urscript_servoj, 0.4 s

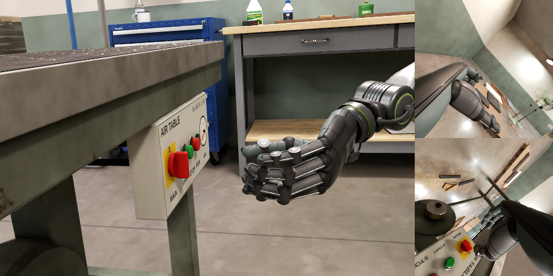R joints -21 61 95 -122 -3 74, 518 -727 670, 80 -59 -2, 54 74 -40, 54, tips 18 20 148, 25 92 149, 5 91 149, -15 92 145, -33 95 130. L joints -13 17 128 -45 -46 138, 538 452 759, 99 -8 -8, -9 -99 -8, 114, tips 18 13 147, 25 -124 148, 5 -124 149, -15 -125 145, -33 -123 122. Torso joints 531. Camera 855 -293 864, -50 -83 -25, -85 53 -6
servoj([-0.3688, 1.0634, 1.6568, -2.1371, -0.0522, 1.2929]) # right
rq_move(135) # right
set_thumb([0.018, 0.020, 0.148]) # right
set_index([0.025, 0.092, 0.149]) # right
set_middle([0.005, 0.091, 0.149]) # right
set_ring([-0.015, 0.092, 0.145]) # right
set_little([-0.033, 0.095, 0.130]) # right
servoj([-0.2246, 0.2989, 2.2344, -0.7776, -0.8058, 2.4135]) # left
rq_move(0) # left
set_thumb([0.018, 0.013, 0.147]) # left
set_index([0.025, -0.124, 0.148]) # left
set_middle([0.005, -0.124, 0.149]) # left
set_ring([-0.015, -0.125, 0.145]) # left
set_little([-0.033, -0.123, 0.122]) # left
set_torso([0.531])

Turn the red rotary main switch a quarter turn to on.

servoj([-0.2996, 0.9604, 1.5681, -2.1338, -0.2183, 1.4416]) # right
set_middle([0.005, 0.092, 0.149]) # right
set_little([-0.032, 0.095, 0.130]) # right
